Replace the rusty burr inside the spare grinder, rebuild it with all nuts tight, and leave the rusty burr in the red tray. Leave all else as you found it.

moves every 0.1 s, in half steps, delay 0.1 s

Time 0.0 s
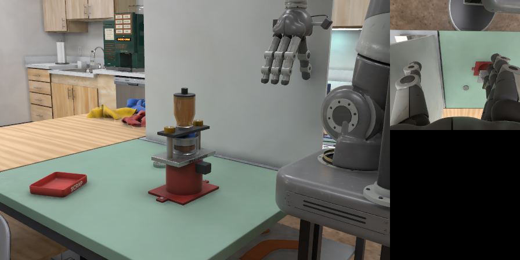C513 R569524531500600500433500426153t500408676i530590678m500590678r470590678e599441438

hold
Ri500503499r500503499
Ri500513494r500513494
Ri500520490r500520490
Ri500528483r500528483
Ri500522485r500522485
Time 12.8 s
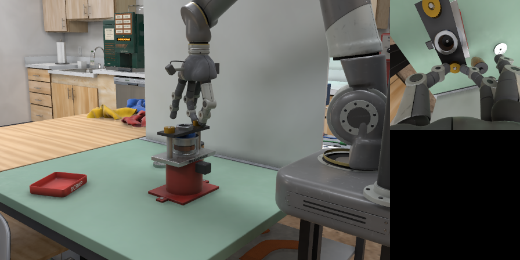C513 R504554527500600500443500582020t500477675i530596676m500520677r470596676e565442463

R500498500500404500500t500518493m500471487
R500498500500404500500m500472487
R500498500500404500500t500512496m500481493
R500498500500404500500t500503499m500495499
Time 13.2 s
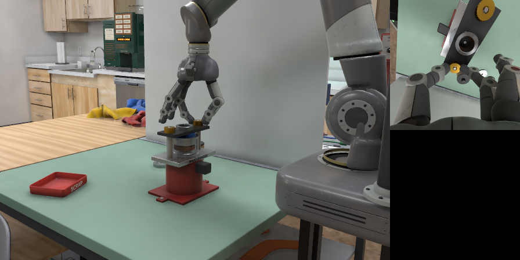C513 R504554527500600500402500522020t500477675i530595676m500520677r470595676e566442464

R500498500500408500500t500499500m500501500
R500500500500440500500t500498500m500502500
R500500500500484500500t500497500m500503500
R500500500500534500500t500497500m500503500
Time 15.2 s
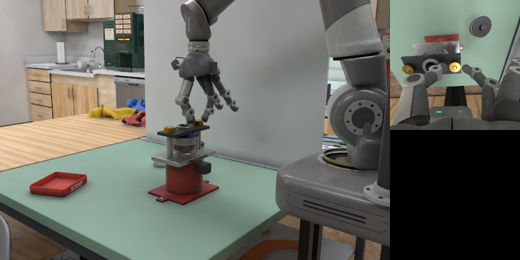C513 R504552527500600500578500562033t500471676i530623659m500527678r470625657e564442462

R500502500500596500500
R500502500500596500500i500502498m500499500
R500504500500596500500t500504500m500495500
R500506500500596500500e488502490
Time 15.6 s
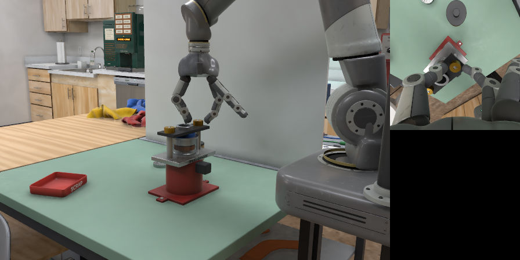C513 R503553527500600499600500493033t500471676i530623659m500527678r470625657e564442461

R500506500500584500500t500504500i500502498m500495500
R499504498500546500500t500504500m500499500
Rt500503499i500502498m500493498
Rt500511496i500499501m500480492r500497503
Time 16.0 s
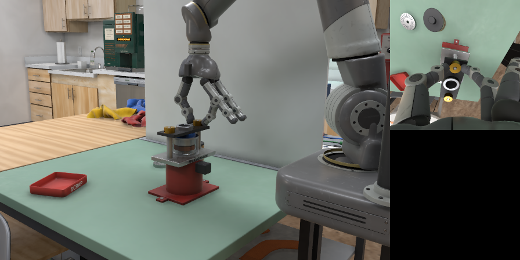C513 R503554527499600500585500447025t500475676i530622660m500523678r470625657e562442460

Rt500519492i500496504m500469485r500493506
R500500500500488500500t500520492i500492506m500468485r500491508
R500498500500450500500t500520492i500491507m500468485r500492506
R500496500500416500500t500521492i500492506m500467485r500492506
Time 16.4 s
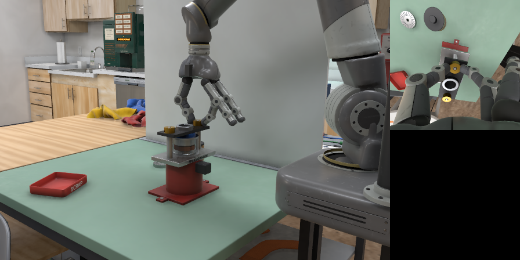C513 R504554527500600499589500455020t500477675i530616665m500520677r470618663e562442460

R500496500500404500500i500492505r500493505
R500498500500404500500t500520492m500468485
R500498500500404500500t500519492i500495503m500469485
R500498500501404502500t500518493i500494504m500471487r500501499
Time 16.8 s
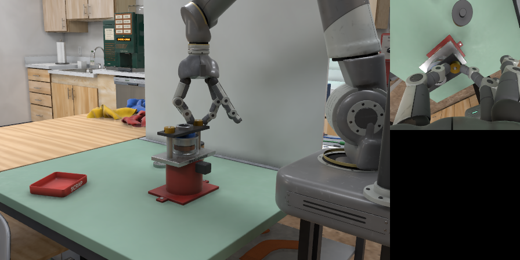C513 R504554527500600499597500526020t500477675i530607671m500520677r470607671e563442461

R500498500501404502500t500517493i500493504m500472487
R500498500500402500500t500516494i500496502m500472488
R500498500500402500500m500473488
R500498500500404500500i500498500
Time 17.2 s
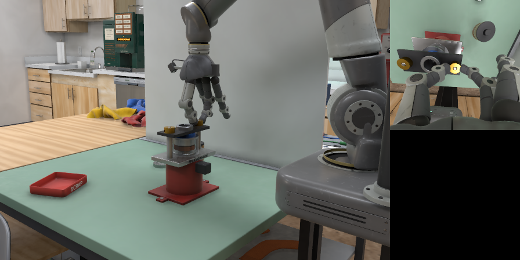C513 R504554527500600500553500585020t500477675i530600674m500520677r470603673e564442462

R500498500500404500500
R498498501498404501500t500516494i500496502m500474489
R500498500498404501500i500496502
R500498500500402500500
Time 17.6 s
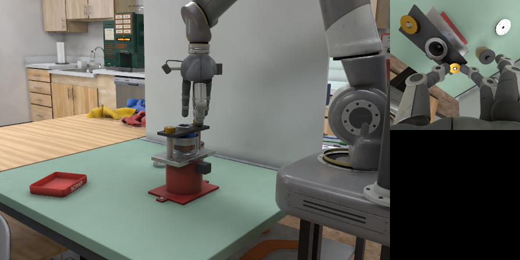C513 R504554527500600499482501598020t500477675i530598675m500520677r470603673e565442463

R500498500500402500500t500515494m500475489
R500498500500404500500
R500498500500404500500
R500498500500404500500
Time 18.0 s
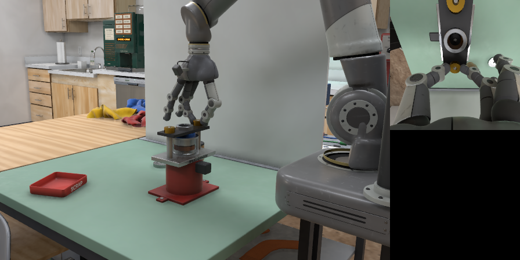C513 R504554527500600500420500560020t500477675i530595676m500520677r470603673e565442463

R500498500500402500500t500512496m500481493r500504498
R500498500500402500500t500504499m500493498r500501499
R500498500500404500500t500499500m500501500r500499500
R500498500500432500500t500498500m500502500r500499501
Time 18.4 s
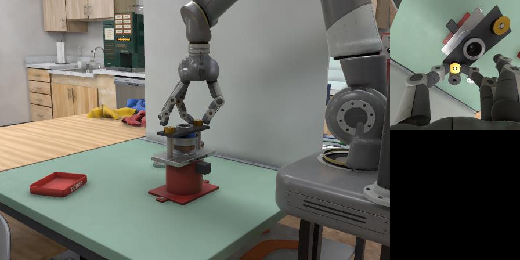C513 R504554527500600500401500489022t500476675i530595676m500521678r470604673e566442464

Rt500497500m500503500
R500500500500524500500t500497500m500503500
R500500500500570500500t500497500i500504498m500503500r500502499
R500500500500592500500i500512494r500508494
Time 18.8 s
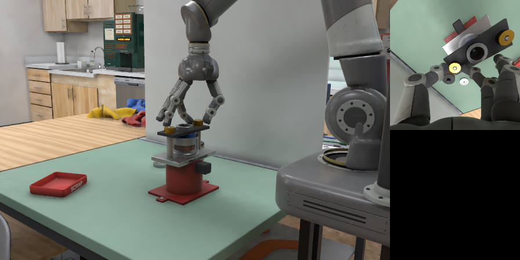C513 R504554527500600500401500484028t500473675i530595676m500525678r470604673e566442464

R500500500500596500500t500498500i500517491m500502500r500514490
R500500500500596500500i500516490r500510492
R502500499500596500500i500515490
R502500499500596500500i500512490r500512490
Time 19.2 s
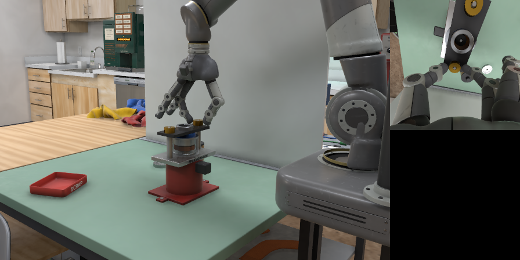C513 R504554527500600500416500555033t500471676i530612667m500527678r470612667e566442464

R499496498500596500500i500510492r500513490
R500494500500596500500e494500492
R500494500500596500500
R499496498500596500500i500501499
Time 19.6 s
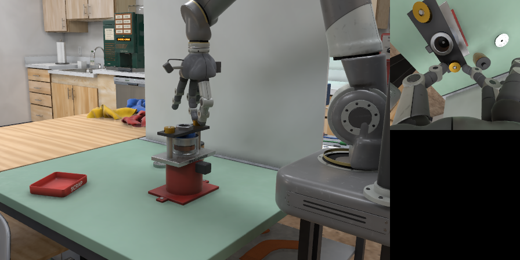C513 R504553527500600500475500597033t500471676i530624658m500527678r470623659e565442463

R500498500500596500500
R501500502500596500500
R500500500500594500500
R500500500500596500500
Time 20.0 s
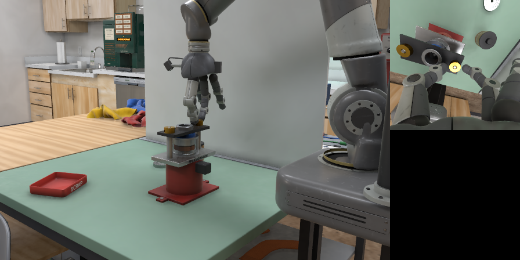C513 R504552527500600500547500588033t500471676i530624657m500527678r470624657e565442462

R500500500500596500500
R500500500500596500500
R500502500500596500500
R500502500500596500500
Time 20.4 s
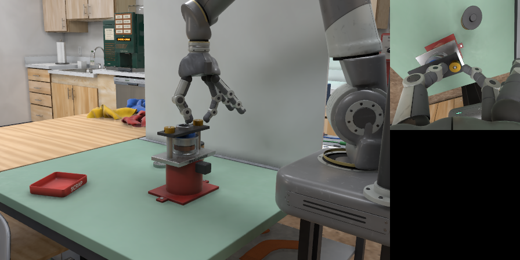C513 R504553527500600499594500533033t500471676i530625657m500527678r470624657e564442461

R500504500500596500500
R500506500500596500500
R500506500499596498500t500503500m500496500
R500504500499594498500t500504500m500495500
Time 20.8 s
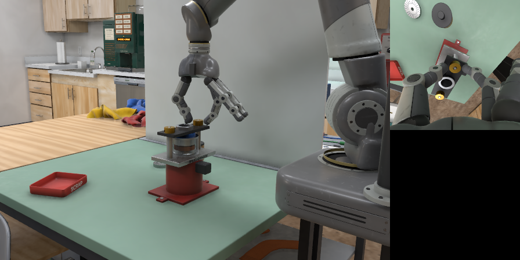C513 R504554527500600499592500460033t500471676i530625657m500527678r470624657e563442461

R500502500502594499500t500504500m500495500
R502500499502570499500t500504500m500496500
R500500500500530500500t500500501m500498499
Rt500511496i500496504m500482493r500496503
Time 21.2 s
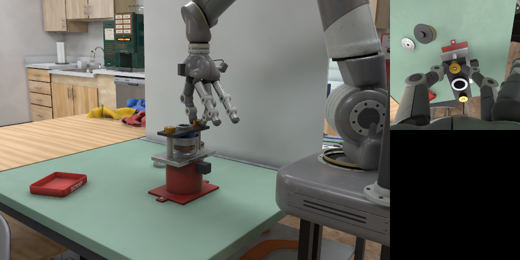C513 R504554527500600500554500416026t500474676i530625657m500523678r470624657e562442460

R500500500500500500500t500521491i500493506m500467484r500493506
Rt500524489i500493506m500462481r500492506
Rt500522491i500492506m500465483r500492506
R500498500500474500500i500492506m500465483r500492506
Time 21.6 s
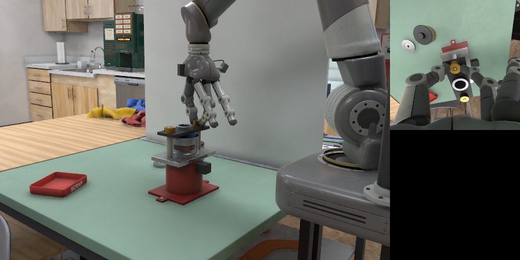C513 R504554527500600500554500416021t500477675i530618663m500521677r470617663e562442460

R500496500500434500500i500492506r500492505
R500496500500410500500i500492505m500466484r500492505
R500496500500404500500i500492505m500467484r500492505
R500496500501402502500t500521492i500493504m500467485r500492505
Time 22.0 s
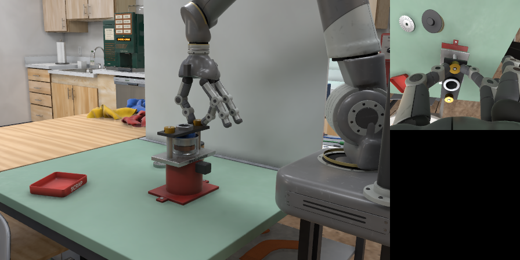C513 R504554527501600500588499453021t500477675i530608670m500521677r470608669e562442461

R500496500499402503500t500520492i500492504m500468485r500492505
R500496500498402501500r500491504
R500498500500404500500i500494503m500469486r500493503
R500496500501404502500i500494503r500495502
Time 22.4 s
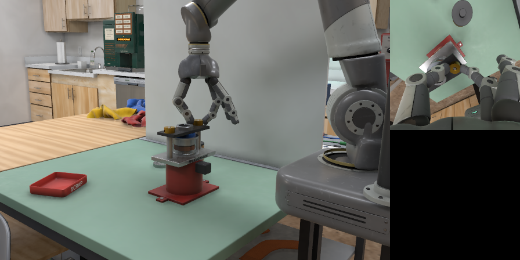C513 R504554527500600499597500526021t500476675i530600674m500521677r470598675e563442462

R500496500501404502500t500519492m500470486
R500498500500404500500
R500496500500402500500m500470487
R500496500500402500500t500519493
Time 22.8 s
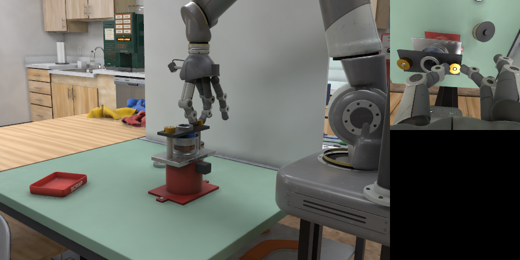C513 R504554527500600500554500584021t500476675i530595676m500521677r470595676e564442462

R500498500500404500500
R500498500498404501500
R500498500498402501500t500518493m500472488
R500498500500404500500m500473488
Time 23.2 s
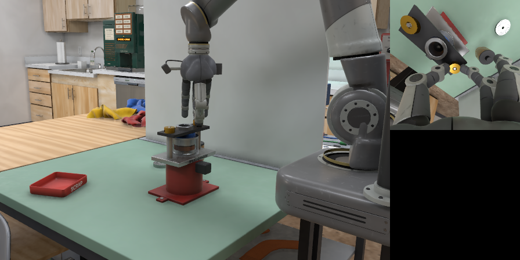C513 R504554527500600500482500598021t500476675i530595676m500520678r470595676e565442463

R500498500500404500500t500517493
R500498500500404500500m500474489
R500498500500404500500
R500498500500402500500
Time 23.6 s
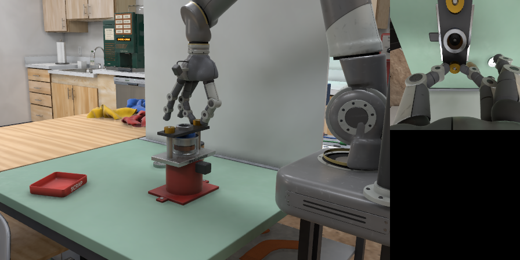C513 R503554527500600500420500560021t500476675i530595676m500520678r470595676e566442464

R500498500500402500500t500513495m500480492
R500496500500404500500t500504499m500493498
R500498500500404500500t500499500m500501500
R501498502500432500500t500498500m500502500
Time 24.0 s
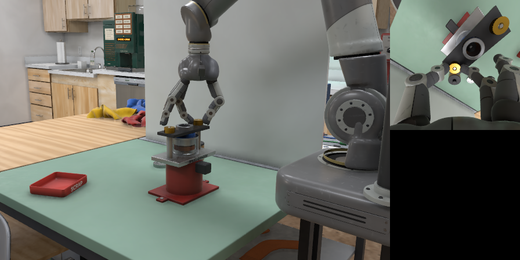C513 R503554527500600500401500490023t500475676i530595676m500521678r470595676e567442464

Rt500497500m500503500
R500500500499524498500t500497500m500503500e493502495
R502500499499568498500t500498500
R499500498500592500500
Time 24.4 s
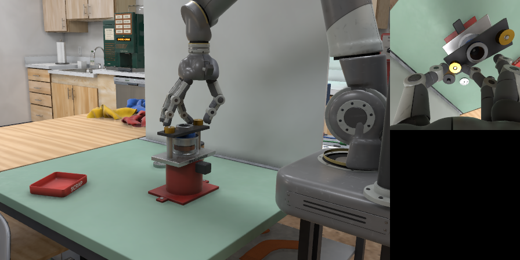C513 R504554527500600500401500484030t500472676i530595676m500525678r470595676e566442464

R500500500500596500500i500513493m500502500r500514493
R500500500500596500500t500499500i500517491r500520489
R500500500500596500500i500520487r500520488
R502498499500596500500i500516489r500516489
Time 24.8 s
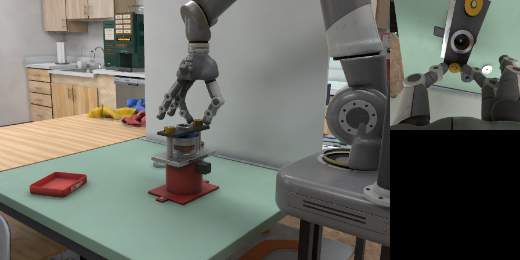C513 R503553527500600500416500555032t500471676i530608670m500527678r470609669e566442463

R502498499500596500500t500499500i500513490r500511491
R500494500500596500500i500509493r500508494
R499494498500596500500
R500496500500596500500i500502498r500503498
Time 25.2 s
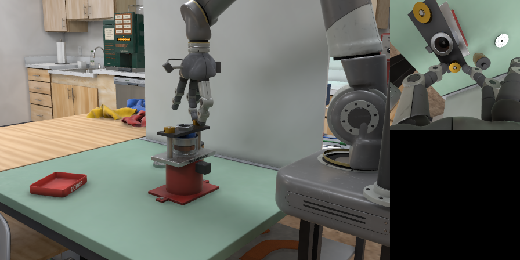C513 R503553527500600500475500597033t500471676i530623658m500527678r470623658e566442463

R500498500500596500500i500501499
R500500500500596500500
R500500500500596500500
R500500500500596500500
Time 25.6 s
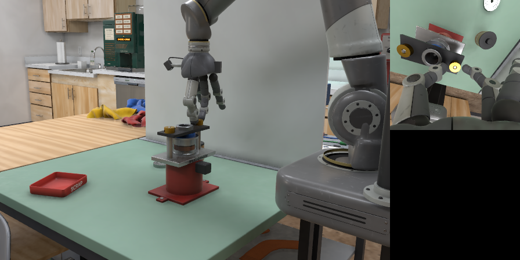C513 R504552527500600500548500588033t500470676i530624657m500527678r470623658e565442462

R500500500500596500500r500502498
R500500500500594500500
R500502500500594500500
R500502500500596500500e489502492
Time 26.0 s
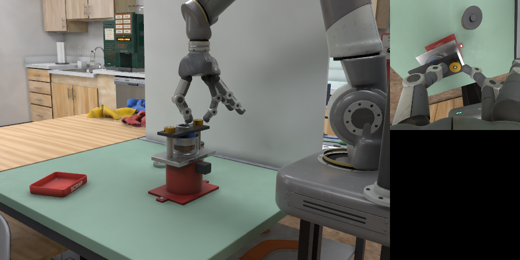C513 R504552527500600500594500533033t500470676i530624657m500527678r470623659e565442462

R500504500499596498500
R500506500499596498500
R501506502502596499500t500504500m500495500r500502498
R500504500502596499500t500505500
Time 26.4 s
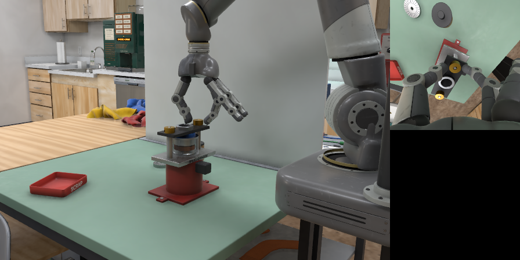C513 R504554527500600499592500461033t500470676i530624657m500527678r470623659e563443461

R499502498500596500500m500495500
R500500500500570500500t500505500m500496500
R500500500500530500500t500505498i500499501m500490496r500502498
Rt500514494i500495504m500475489r500499501
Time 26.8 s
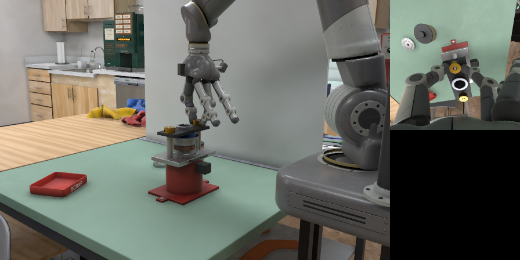C513 R504554527500600500554500416024t500475676i530624657m500522679r470622660e562443460

Rt500522490i500493506m500465482r500495504
Rt500519492i500493506m500470486r500492506
R501496502500474500500i500492506m500469486r500491507
R501496502500434500500i500492506r500492506
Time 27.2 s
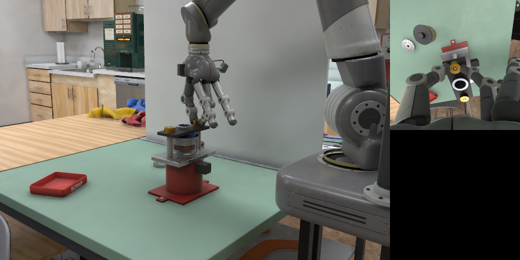C513 R504554527500600500556500417020t500477675i530618663m500520677r470615665e562443460

R501496502500410500500i500492506r500492505
R500496500501404502500i500492505r500496503
R500496500501402502500i500492505m500470486r500497502
R501496502500402500500t500518493i500495503m500470487r500496502
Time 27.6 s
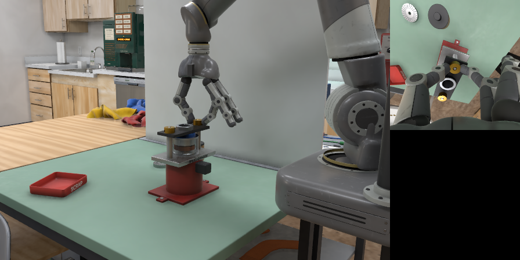C513 R504554527500600500595500470020t500477675i530608670m500520677r470608670e563442461

R498496501500404500500i500494503m500471487r500499501
R500496500500404500500r500498501
R500496500499402503500t500517493i500496502m500471487r500497501
R498496501499402503500t500517494i500496502m500472488r500499501
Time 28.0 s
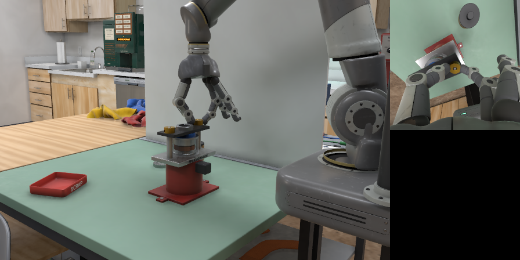C513 R504554527501600500590499543020t500477675i530601674m500520677r470605672e564442461

R500496500500404500500t500516494i500496502m500473488r500497501
R498496501500404500500r500497501
R498498501498404501500i500497501m500474489r500502498
R500496500498402501500t500516494m500475489
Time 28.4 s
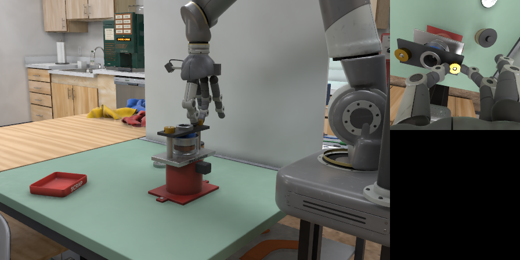C513 R504554527500600500537500593020t500477675i530597676m500520677r470598676e564442462

R500496500500402500500t500515495i500498501m500476490
R500498500501404502500
R500498500500404500500i500499500m500477490
R500498500500404500500t500514495m500477491
